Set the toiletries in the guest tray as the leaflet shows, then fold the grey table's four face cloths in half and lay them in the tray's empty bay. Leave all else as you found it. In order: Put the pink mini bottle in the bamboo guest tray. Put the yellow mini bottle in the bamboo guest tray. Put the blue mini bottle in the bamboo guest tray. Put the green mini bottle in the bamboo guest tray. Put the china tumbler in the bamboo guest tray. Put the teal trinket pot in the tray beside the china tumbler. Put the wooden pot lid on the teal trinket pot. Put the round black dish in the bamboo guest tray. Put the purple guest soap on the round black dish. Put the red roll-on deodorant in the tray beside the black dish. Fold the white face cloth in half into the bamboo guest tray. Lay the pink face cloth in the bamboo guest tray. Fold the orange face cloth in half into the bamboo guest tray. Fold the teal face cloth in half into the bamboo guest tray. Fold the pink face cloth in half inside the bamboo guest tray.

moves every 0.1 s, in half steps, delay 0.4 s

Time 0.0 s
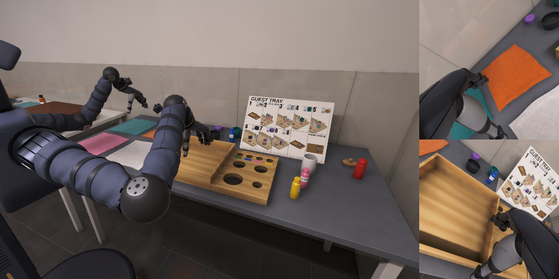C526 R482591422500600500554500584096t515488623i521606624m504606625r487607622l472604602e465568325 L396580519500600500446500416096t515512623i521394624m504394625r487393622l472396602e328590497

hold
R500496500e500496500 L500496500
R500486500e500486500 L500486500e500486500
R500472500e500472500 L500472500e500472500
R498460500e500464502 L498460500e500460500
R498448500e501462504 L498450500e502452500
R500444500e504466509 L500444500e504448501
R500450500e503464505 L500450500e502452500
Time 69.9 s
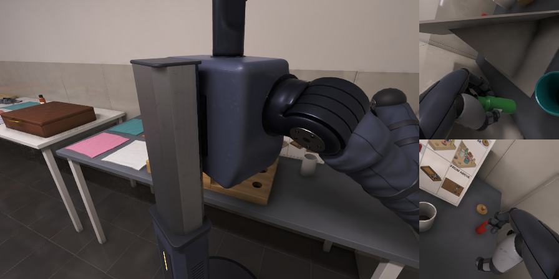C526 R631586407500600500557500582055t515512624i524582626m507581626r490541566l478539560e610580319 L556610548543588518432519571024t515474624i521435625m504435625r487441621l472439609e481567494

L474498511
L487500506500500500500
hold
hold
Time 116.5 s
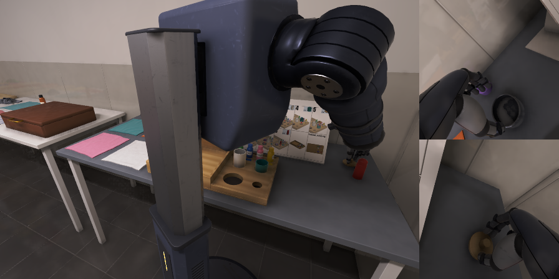C526 R663625451504600503579495561028t515526625i524567626m506569626r490541565l479539559e598555371 L503606532500600501436501423072t515497624i521410625m504409626r487409622l473409609e435567454

Rt500505500i500493500m500494500
Rt500505500i500493500m500494500
Rt500500499i500498499m500494500
Rm500494500
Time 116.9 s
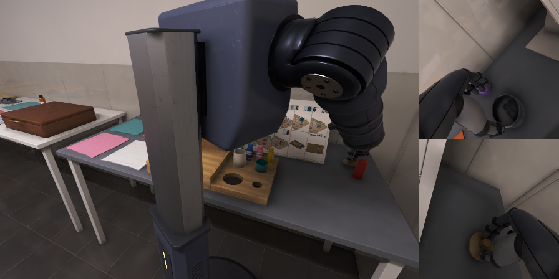C526 R663625451504600503579495561017t515531625i524561626m506563626r490541565l479539559e598555371 L503606532500600501436501423072t515497624i521410625m504409626r487409622l473409609e435567454

Rt501507498i499494498m500498498
Rt501513497i499493498m500498498r500500498l500500498
Rt501515497i499493499r500500497
Rt501512497m500497498l501500497
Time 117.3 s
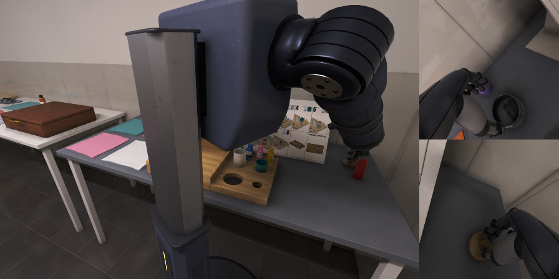C526 R663625451504600503579495561012t515530625i524557626m506558626r490541565l479539559e598555371 L503606532500600501436501423072t515497624i521410625m504409626r487409622l473409609e435567454

Ri498493498m500495498r500500497
Ri498492497r500500497l501501498
Rt502510497l500500498
Rt503511497r500500497l500500498
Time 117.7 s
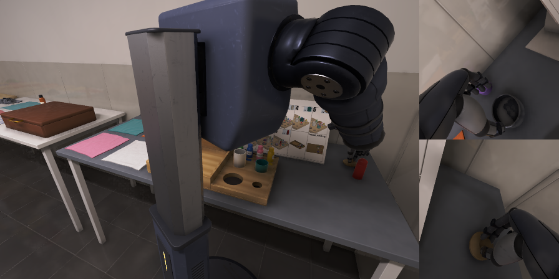C526 R663625451504600503579495561009t514534624i525557626m506559626r490541563l479539557e598555371 L503606532501600501436501423072t515497624i521410625m504409626r487409622l473409609e435567454

hold
R500494500t503512497r500501497l500501498
R498486500l500501498
R498470500t503513496m500495497r500501498l500501498
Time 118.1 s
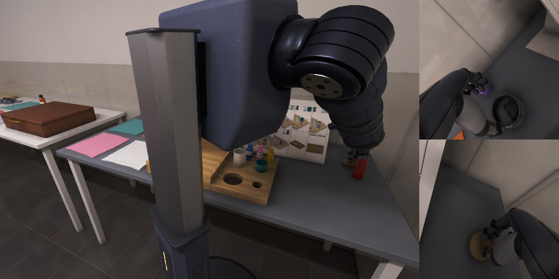C526 R663625451504600503579495561009t514533624i525556626m506558625r490541560l479540555e598555371 L503606532500600501436501423072t515497624i521410625m504409626r487409622l473409609e435567454

R496454499m500494497r500501498l500501498
R494440501
R492434501i497492497r500501499e517500475
R492430501t503514496i497491497
